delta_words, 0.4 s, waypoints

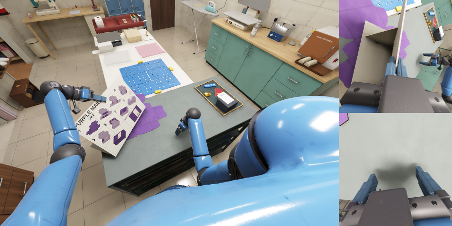R 93 775 435, -17 98 12, 79 6 60, 94. L -385 539 503, 58 71 40, 82 -50 -29, 7. Base. Camera 817, 0 80 60, 100 0 0

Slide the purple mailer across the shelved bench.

R left 117 up 4 away 83 tipaway 8 ccw 8 tipleft 6 L up 1 tipaway 0 close 3
